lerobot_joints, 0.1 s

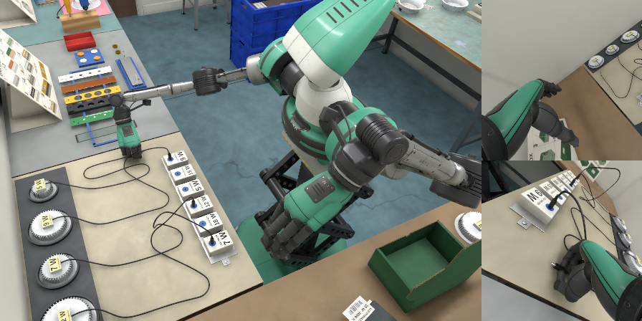R joints 64 35 -36 33 84 -92 -103, 565 -358 -4, 0 0 -100, 0 100 0, 1, tips 18 34 106, 19 56 107, 7 43 74, -10 40 65, -22 39 59. L joints 13 116 29 86 112 -87 8, 425 441 505, 0 0 -100, -100 0 0, 96, tips 15 12 123, 21 -106 124, 4 -106 125, -13 -107 122, -28 -104 102. Torso joints 245. Base. Camera 709 743 1089, -33 -61 -72, -90 43 5
{"right_j1.pos": 63.9, "right_j2.pos": 34.6, "right_j3.pos": -36.2, "right_j4.pos": 33.3, "right_j5.pos": 84.4, "right_j6.pos": -92.2, "right_j7.pos": -103.0, "right_grip.pos": 1, "right_thumb_x.pos": 17.9, "right_thumb_y.pos": 33.8, "right_thumb_z.pos": 105.8, "right_index_x.pos": 18.6, "right_index_y.pos": 55.6, "right_index_z.pos": 107.4, "right_middle_x.pos": 6.5, "right_middle_y.pos": 43.2, "right_middle_z.pos": 73.7, "right_ring_x.pos": -10.0, "right_ring_y.pos": 40.4, "right_ring_z.pos": 65.4, "right_little_x.pos": -21.6, "right_little_y.pos": 39.4, "right_little_z.pos": 58.9, "left_j1.pos": 13.4, "left_j2.pos": 116.0, "left_j3.pos": 29.0, "left_j4.pos": 85.8, "left_j5.pos": 112.5, "left_j6.pos": -87.4, "left_j7.pos": 8.4, "left_grip.pos": 100, "left_thumb_x.pos": 15.0, "left_thumb_y.pos": 12.0, "left_thumb_z.pos": 123.1, "left_index_x.pos": 21.1, "left_index_y.pos": -105.6, "left_index_z.pos": 124.2, "left_middle_x.pos": 4.0, "left_middle_y.pos": -106.2, "left_middle_z.pos": 125.3, "left_ring_x.pos": -12.6, "left_ring_y.pos": -106.9, "left_ring_z.pos": 121.5, "left_little_x.pos": -28.2, "left_little_y.pos": -104.4, "left_little_z.pos": 102.2, "t1.pos": 244.6, "forward.pos": 0.0, "left.pos": 0.0, "turn_left.pos": 0.0}

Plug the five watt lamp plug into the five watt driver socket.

{"right_j1.pos": 63.5, "right_j2.pos": 35.6, "right_j3.pos": -35.8, "right_j4.pos": 36.1, "right_j5.pos": 84.6, "right_j6.pos": -93.0, "right_j7.pos": -101.3, "right_grip.pos": 0, "right_thumb_x.pos": 19.9, "right_thumb_y.pos": 53.8, "right_thumb_z.pos": 93.9, "right_index_x.pos": 22.6, "right_index_y.pos": 37.6, "right_index_z.pos": 94.4, "right_middle_x.pos": 6.5, "right_middle_y.pos": 43.2, "right_middle_z.pos": 71.1, "right_ring_x.pos": -10.0, "right_ring_y.pos": 40.4, "right_ring_z.pos": 62.8, "right_little_x.pos": -20.6, "right_little_y.pos": 39.4, "right_little_z.pos": 55.9, "left_j1.pos": 13.4, "left_j2.pos": 115.9, "left_j3.pos": 29.0, "left_j4.pos": 85.8, "left_j5.pos": 112.5, "left_j6.pos": -87.4, "left_j7.pos": 8.4, "left_grip.pos": 100, "left_thumb_x.pos": 15.0, "left_thumb_y.pos": 12.0, "left_thumb_z.pos": 123.1, "left_index_x.pos": 21.1, "left_index_y.pos": -105.6, "left_index_z.pos": 124.2, "left_middle_x.pos": 4.0, "left_middle_y.pos": -106.2, "left_middle_z.pos": 125.3, "left_ring_x.pos": -12.6, "left_ring_y.pos": -106.9, "left_ring_z.pos": 121.5, "left_little_x.pos": -28.2, "left_little_y.pos": -104.4, "left_little_z.pos": 102.2, "t1.pos": 244.6, "forward.pos": 0.0, "left.pos": 0.1, "turn_left.pos": 0.0}
